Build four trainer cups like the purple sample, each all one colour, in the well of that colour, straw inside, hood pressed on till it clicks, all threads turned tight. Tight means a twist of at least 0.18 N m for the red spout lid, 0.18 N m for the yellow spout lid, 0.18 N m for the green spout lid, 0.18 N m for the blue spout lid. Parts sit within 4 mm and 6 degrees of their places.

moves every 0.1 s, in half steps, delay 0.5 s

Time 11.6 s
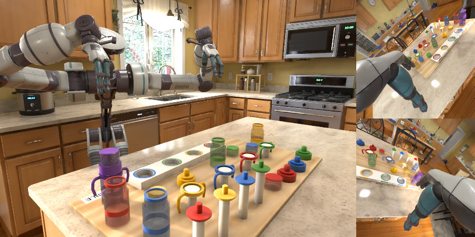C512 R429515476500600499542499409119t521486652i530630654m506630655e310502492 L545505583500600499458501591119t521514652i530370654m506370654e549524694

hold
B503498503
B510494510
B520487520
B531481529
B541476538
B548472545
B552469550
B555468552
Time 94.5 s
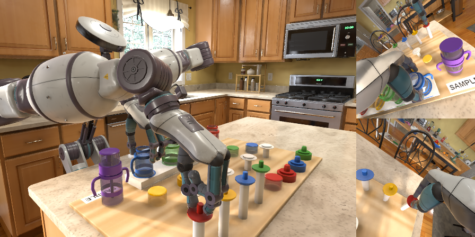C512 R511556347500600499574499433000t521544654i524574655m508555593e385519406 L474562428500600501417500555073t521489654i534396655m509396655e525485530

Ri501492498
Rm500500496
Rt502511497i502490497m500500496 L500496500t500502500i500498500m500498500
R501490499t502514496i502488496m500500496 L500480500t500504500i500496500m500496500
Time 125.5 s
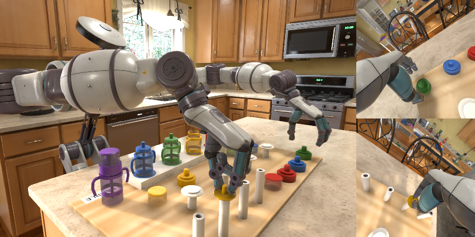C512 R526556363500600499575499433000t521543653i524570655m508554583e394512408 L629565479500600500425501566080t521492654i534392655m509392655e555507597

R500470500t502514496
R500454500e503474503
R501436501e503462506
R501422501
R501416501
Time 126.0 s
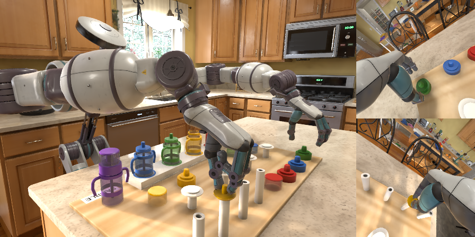C512 R526555363500600499574499433000t521543653i524569655m508555579e394512408 L629565478500600500425501566080t521492654i534392655m509392655e555507597

R500422500
R499426516
R495438545
R492456575e479474499
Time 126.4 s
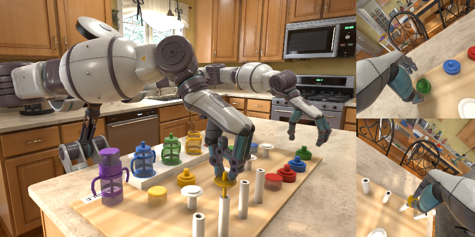C512 R526544363500600499575499433000t521543653i524569655m508556579e395505409 L629565478500600500425501566080t521492654i534392655m509392655e555506597

R492468595e473474499
R491480605
R491490611
R493488609
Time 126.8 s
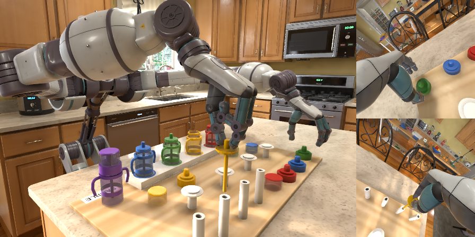C512 R526528366500600499574499433000t521544653i524569655m508556579e396499410 L629566478500600500425501566080t521492654i534392655m509392655e555506597

R490498609e494490500
R490500609e496488502
R491498611e504484504
R491504611e511488505
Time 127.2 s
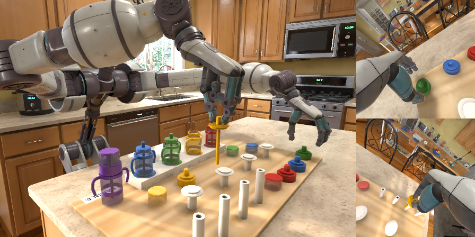C512 R524522386501600498574498433000t521544653i524569655m508556579e391495410 L629566479500600500425501566080t521492654i534392655m509392655e555507598

R493500612e516488507
R491502611e521484509
R491502611t503513496i502487496
R491502611
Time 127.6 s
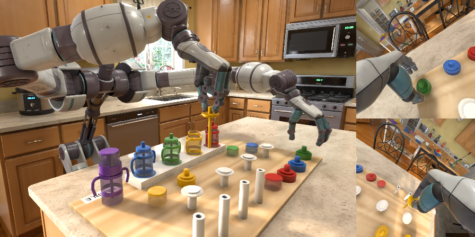C512 R522521410501600498574498433000t521544653i524569655m508556579e390493410 L629565478500600500425501566080t521492654i534392655m509392655e555507597

R490506609
R493506609e539480517
R493508609e542476520
R491510605
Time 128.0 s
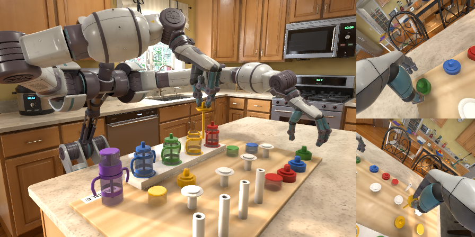C512 R520521433501600498574498433000t521544653i524569655m508556579e394490411 L629565479500600500425500566080t521492654i534392655m509392655e555507597

R492516595
R493520574
R495518545
R499514521
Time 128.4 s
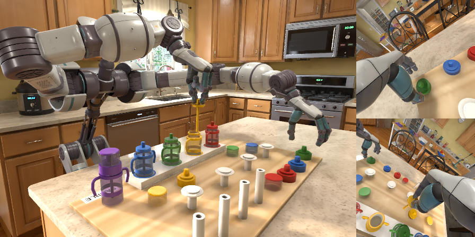C512 R519523456501600499574498433000t521544653i524570655m508556579e401486415 L629566478500600500425500566080t521492654i534392655m509392655e555507597

hold
R499502501
hold
hold
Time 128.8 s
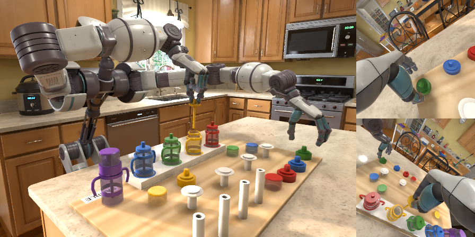C512 R517526475501600499575498433000t521544653i524570655m508556579e409486418 L629565479500600500425501566080t521492654i534392655m509392655e555507597

hold
R501512501499500499500
R500526503
R499548504498500496500e500520494
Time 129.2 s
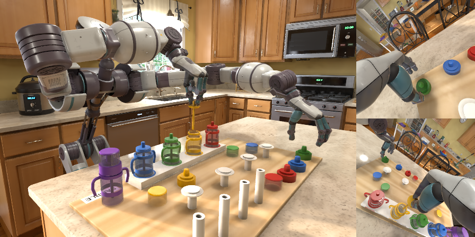C512 R517527476501600499574499433000t521544653i524570655m508556579e410486418 L629565478500600500425501566080t521492654i534392655m509392655e555507597

R499566501497500494500t504513496e500524494
R499578501
R500576500
R500562500
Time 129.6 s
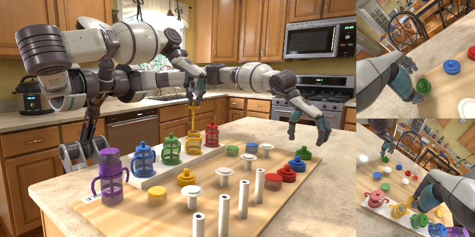C512 R517530477501600499575498433000t521544653i524570655m508556579e410487418 L629565479500600500425501566080t521492654i534392655m509392655e555507597

R500546500
R499530501e500512497
R500520500e499502499
R500510500e500500500
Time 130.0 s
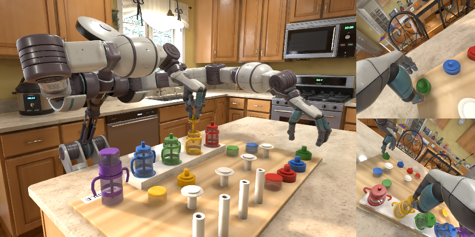C512 R517545477503600497575496433000t522544653i524570655m508556579e411494416 L629565479500600500425501566080t521492654i534392655m509392655e555507597

R500506500e501508499
Re500502500
hold
hold
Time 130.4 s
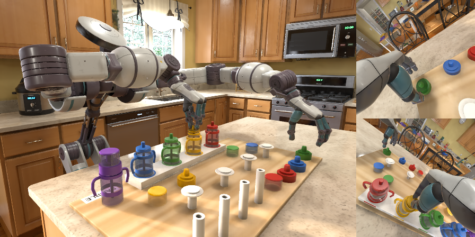C512 R517552477503600497575496434000t522544653i524570655m508556579e411498415 L629565478500600499425501566080t521492654i534392655m509392655e555507597

hold
Rt502510497i501490496
R500498500t501503499i501497499
Rt500499500i500501500
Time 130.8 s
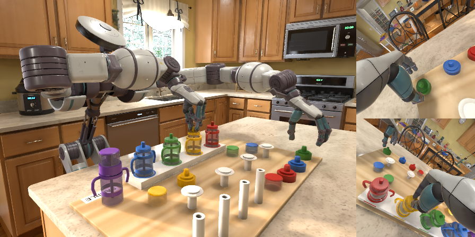C512 R517553477503600497575496433000t522544653i524570655m508556579e411498415 L629566478500600500425500566080t521492654i534392655m509392655e555507597

hold
hold
Rt501499500i500501500
Rt500497500i499503500
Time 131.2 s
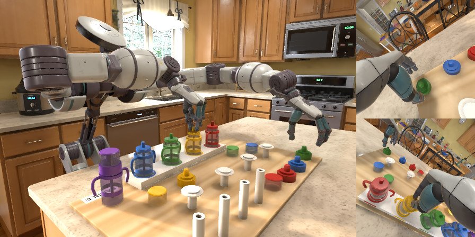C512 R517553477503600497575496434000t522543653i524570655m508556579e411498415 L629565479500600500425501566080t521492654i534392655m509392655e555507597

Rt500493500i499509500m500499503
Rm500497505
Rm500499509
Rt499500500m500500508 L500502500i499501500m500502500
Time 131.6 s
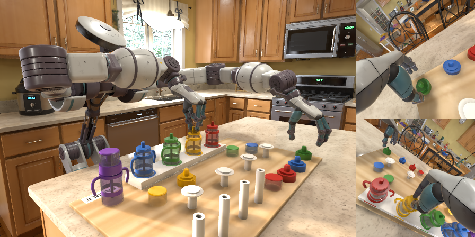C512 R517553477503600497575496434002t522541653i524572655m508556579e411498415 L629565479500600500425501566080t521492654i534392655m509392655e555507597

Rt500501500 L500514500500502500500t500496500i499504500m500505500
Rm500500503 L500530497i500504500
Rm500500503 L501544499i500504500m500505500
L501552499t500497500i500504500m500505500e500518500
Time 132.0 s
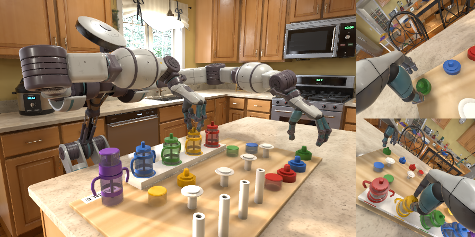C512 R517553477503600497575496433012t522535653i523580655m509553585e411498415 L629565479500600500425501566080t521492654i534392655m509392655e555507597

Rm500501502 L500550500t500497500i500505500m500506500e500516500
L500540500t500497500i500505500m500506500e500514500
L499528501t500497500i500505500m500506500
L499518501t500496500i500505500m500506500
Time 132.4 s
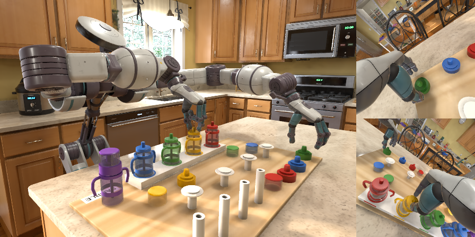C512 R517553477503600497575496433011t522536653i523581655m509554591e411498415 L629571478500600500426501567072t521489654i534396655m509397655e555509597

L500506500t500496500i500505500m500506500
Lt500496500i500505500m500506500
Lt500495500i500506500m500501500
Lt500500499i500506500
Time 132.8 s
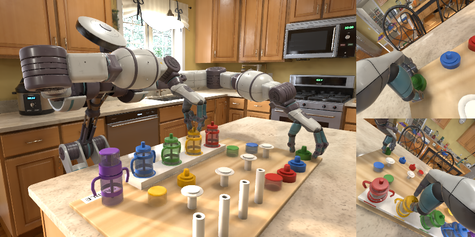C512 R517553477503600497575496433012t522536653i523581655m509555593e411499415 L629580478500600500426500567062t521486654i533402655m509405655e555512596

Lt500495499i500502499m500504498
Lt501480497i499508498m500511496
Lt503466494i499514497m499516495
Lt503462491i498517496m499518494
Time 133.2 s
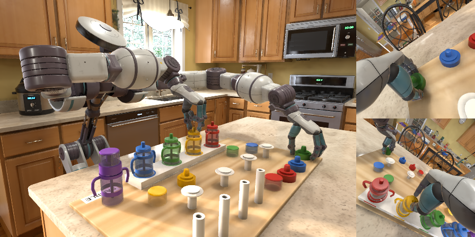C512 R517553477503600497575496434012t522536653i523581655m509555593e411498415 L629581478500600500426501567053t521483654i534409655m509410655e555513597

R500498500 L500498500t503462491i498519496m499519494
R500482500 L497482500500498500500
R497462497 L490462499500494500500
R476448485 L463444492500492500500
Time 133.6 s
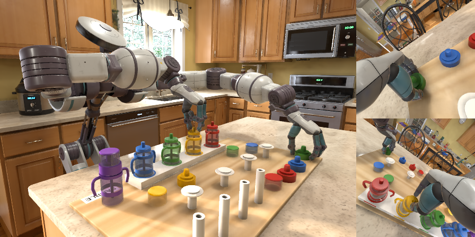C512 R517553477503600497575496433012t522536653i523581655m509555593e411498415 L629581478500600500426501567050t521481653i534410654m509411654e555513597

R450444466e437472482 L436436486500492500500e496458518
R425454448e410482473 L415438482501494499500e499454518
R414470440e393492470 L405446481501492499500e498460514
R414484437501500501500e389506472 L412464482501484501500e496468504
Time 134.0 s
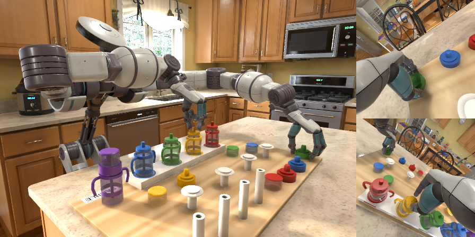C512 R517549477503600497575496434012t522536653i523581655m509555593e411497415 L629577478500600499425501566049t521480653i534411655m508412654e555511597

R415488438503500503500e386510477 L426474485501474501500e497472492
R415490438e382512482 L433480486501468501500e495472479
R414492437e381514489 L432482485501464501500e495472470
R412494436e381518494 L425480483501462501500e492470462
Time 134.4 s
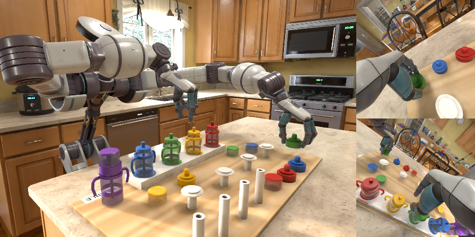C512 R503540467504600497574495433012t522536653i523581655m509555593e393493410 L612565475502600499421502561049t521480653i534411655m508412654e554503601

R411496437500500503500e377522499 L418480482501462501500
R411496437e381520509 L412478482501462501500
R414496437501502501500e379522514 L406478480503462500500
R414498437e380526521 L399480478504462501500
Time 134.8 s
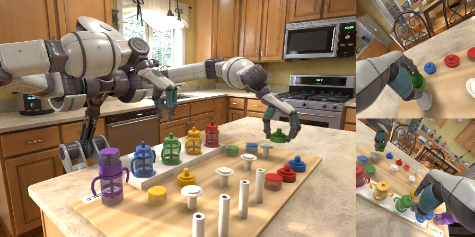C512 R485538454503600498575496433012t522536653i523581655m509555593e368496406 L597560472501600499409502542049t521480653i534411655m508412654e553497599

R412496436501500501500 L395480477503464503500
R412498436 L392482477501466501500
R412498439500500503500 L393482479503466500500
R419496443 L393482479504464501500e471474417
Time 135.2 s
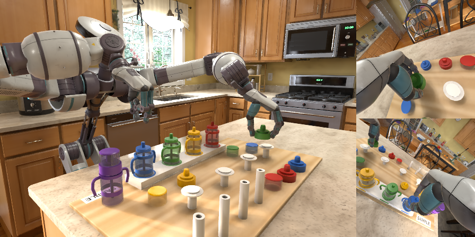C512 R466537441502600498574497433012t522536653i523581655m509555593e341501408 L578555468501600498401502515049t521480653i534411655m508412654e551491589

R429496449501500501500 L398482477504464501500e458450413
R448498462 L405486478503462503500e447430416
R464498474 L410486481503462503500e437418421
R484498488 L420488485503462503500e437432424
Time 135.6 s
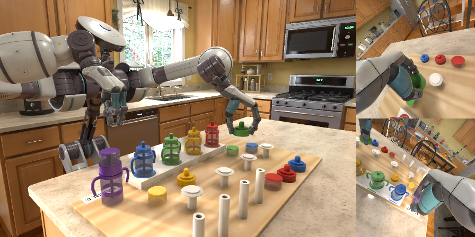C512 R447536427502600499574498433012t522536653i523581655m509555593e317507415 L556551464501600498401501490049t521480653i534411655m508412654e548487575

R497498497 L429488485501462501500e440444432
L436490486501460501500e443456438
L436492486501462501500e453474445
L423492482503474503500e460490446
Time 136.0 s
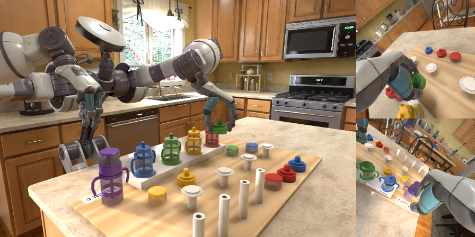C512 R435536419501600500574499433012t522536653i523581655m509555593e303511421 L535548460501600498407500463049t521480653i534411655m508412654e538474559

L406490480503486503500e461492449
L403494480501492501500e461492451
L410498481500494500500e462494456
L436504486501496501500e462486464
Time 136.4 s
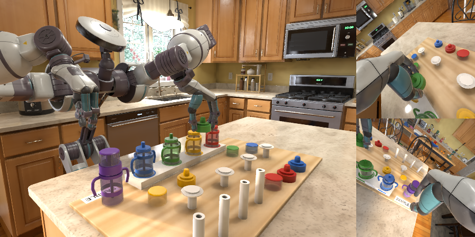C512 R434535418501600500574499433012t522536653i523581655m509555593e303511422 L521546457502600498421500439049t521480653i534411655m508412654e526464547

L460510492501496501500e464476477
L484508496e477480489
Le491492497
hold
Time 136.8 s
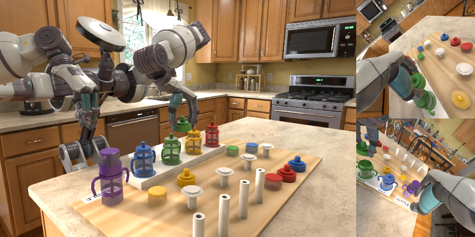C512 R434535418501600499574499433012t522536653i523581655m509555593e303511422 L501545453501600499426500433049t521480653i534411655m508412654e518463536

R500500500
hold
hold
hold
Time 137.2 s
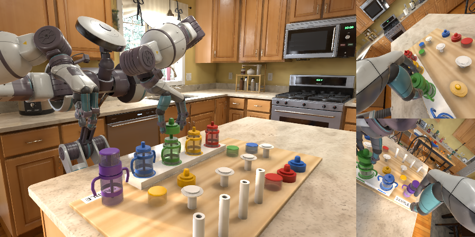C512 R434535418501600500574499433012t522536653i523581655m509555593e303511422 L496546452501600499427500431049t521480653i534411655m508412654e513459533

Rt500496501i500506501m500500504
Rt499482503i500519502m499504523
Rt500468502i502534501m498529549
Rt501463499i507536498m500557553
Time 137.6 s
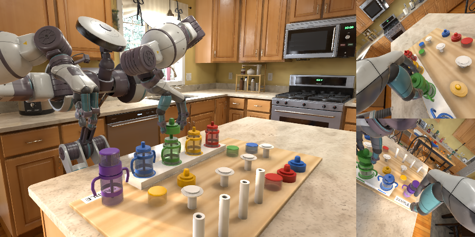C512 R434535418501600499574499433012t522536653i523581655m509555593e303511422 L496546452501600499427500431049t521480653i534411655m508412654e513459533

Rt501468496i507528496m501559533
Rt500481496i508515497m503546510
Rm501524501
hold
hold
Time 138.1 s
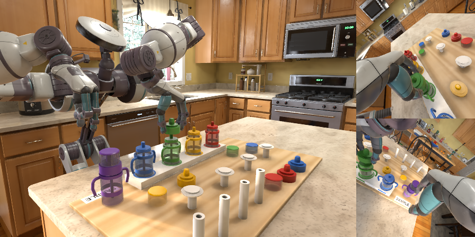C512 R434535418501600499574499433058t521511656i524609657m506570634e303511422 L496546452501600499427500431049t521480653i534411655m508412654e513459533

hold
Rt500508502i500498501m500498500 L497510506497498500500
Rt500511502i500494501m500494500 L496520510496498499500
Rt500513501i500491501m500491500 L499530507t502462491i498519495m500518495
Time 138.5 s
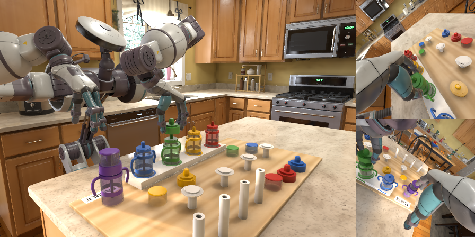C512 R434535418501600499574499433119t522487652i534630654m509629655e303511422 L496546452501600499427500431049t521480653i534411655m508412654e513459533

Rt500512500i500491500m500490500 L500532503
Rt500510500i500491500m500490500 L500530500
Rt500504500i500490500m500490500 L500526500
Rt500502500i500500499m500496500 L500522500
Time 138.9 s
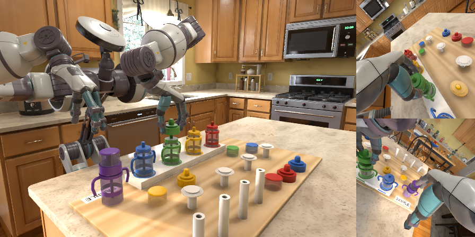C512 R434535418501600500574499433114t522493653i534627655m509628655e303511422 L495548453501600498428499431049t521480653i534411655m508412654e514460534

Rt500506500i500501500m501500500 L500516500500504500500
Rt500501500i500499500m500499500 L500512500500516500500
Rt500501500i500494500m500495500 L500514500500536500500e506492514
Rt500499500i500495500 L501514499500566500500e516484532
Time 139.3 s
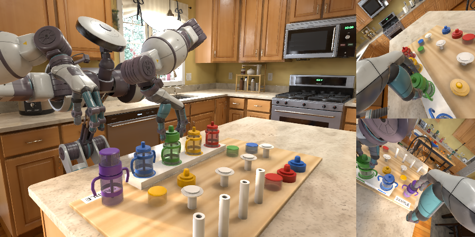C512 R434536418501600500574499433088t522506653i534614655m509614655e303511422 L496555453501600497428499431049t521480653i534411655m509412655e515463532

Rt500502500i500499500m500499500 L501514499499590501500e537494551
Rt500508500i500498500m500498499 L500514500499602501500e564520569
Rt500499500m500499500 L501514501499606501500
L503514500499606501500
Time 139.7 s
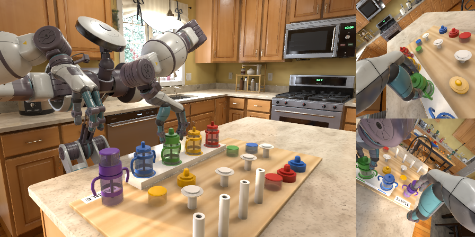C512 R434535419501600499574499433083t522508653i534612655m509611655e303511422 L496556453502600497420500440049t521481653i534411654m509412655e516462534

L500514500499606501500t504462490m499519493e562522595
L499514501499606501500e560528599
L499514501499604501500e559540598
L499514501497596503500e552544588
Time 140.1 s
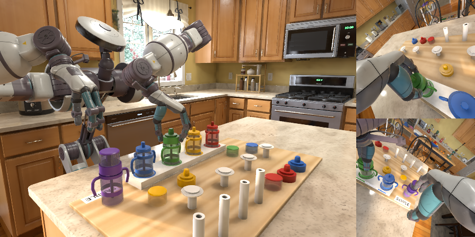C512 R434535419501600499574499433076t522512654i534608654m509608654e302511422 L496556453500600497400500506049t521481653i534411654m509412655e526463547

L500514503499590504500e541544575
L500514503500582503500e534542560
L499512501500572503500e526540542
L499512501500566503500t501463491e522538529
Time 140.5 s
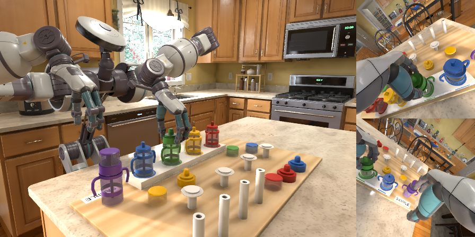C512 R434535419501600499574499433080t522508653i534608654m509608655e302511422 L496556452500600499432501574049t522480653i534411654m509412654e538468566

L500514503500564503500e520542519
L500512503500562503500e523560511
L500512503500562503500e528592502
L501514501501562501500e527604492
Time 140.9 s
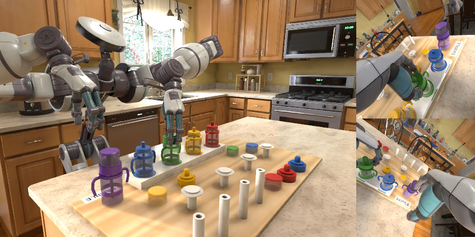C512 R434535418501600499574499433080t522508653i534608654m509608655e302511422 L496556452500600499486501599049t522480653i534410654m509412654e544474578

L501514501501566501500e516588480
L501514501503572503500
L501514501504574501500
L500514503503574500500e493558441
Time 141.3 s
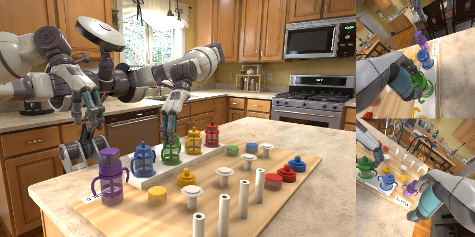C512 R434535419501600499574499433080t522508653i534608654m509608655e303511422 L495556452500600499531501595049t521480653i534411654m509412654e549486581

L499512501501570501500e489540442
L500512500501546501500e490526458
hold
hold
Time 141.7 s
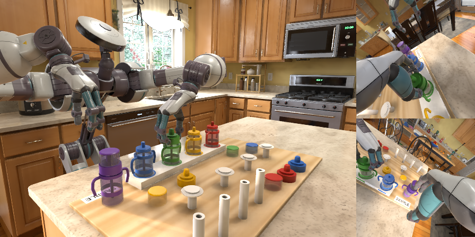C512 R434535419501600499574499433080t522508653i534608654m509608655e302511422 L495557452500600500573500568049t521480653i534411654m509412654e551503574

L501512501
hold
hold
R503502497
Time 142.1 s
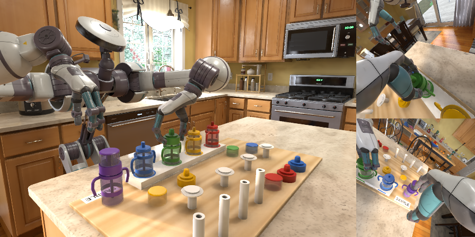C512 R434535418501600499574499433080t522508653i534608654m509608655e303511422 L495557452500600500591500540049t521480653i534411654m509412654e549508567

R503502497
hold
R501502499
hold
hold
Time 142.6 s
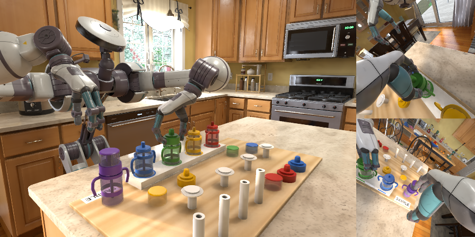C512 R434535418501600499574499433080t522508653i534608654m509608655e303511422 L495557452500600501591500541049t521480653i534411654m509412654e549508566

L501506501t501481497i499509498m500510497
L501502501501498499500t500499500i500501500m500501500
Lt500501500i500499500m500499500
L501504501500498500500
L501502501i500499500
L501496501500496500500t501500500i500499500m500499500
L501482501499484501500t500504500i500495500m500495500
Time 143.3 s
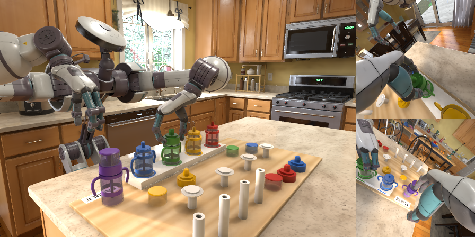C512 R434536418501600499574499433080t522508653i534608654m509608655e303511422 L495557452500600501591499541051t521481653i534410654m509411655e549507566

L503470503497468500500t501504500i500492500m500491500
L502476504497446497500t501502500i500495500e508454552
L500492503499428499500t501498500m500497500e506438561
L499498501497424500500t500497500e500434552
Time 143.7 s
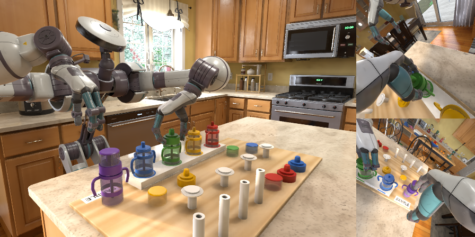C512 R434536418501600499574499433080t522508653i534608654m509608655e303511422 L495557452500600501590499543054t521483653i534408655m509409655e549507567

L499500501499430501500t500497500
L499500501499434501500e488430527
L500500500499434499500
L499500499499436499500
